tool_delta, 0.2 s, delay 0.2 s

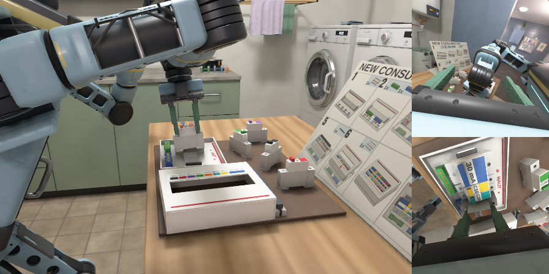R -51 247 768, 14 94 -30, 98 -10 14, 44. L -118 2 905, 58 7 -81, -81 -7 -59, 110. Base. Camera 344, 0 33 94, 100 1 0

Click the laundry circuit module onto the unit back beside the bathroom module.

R510499513500500500491 L500500500 B500500500
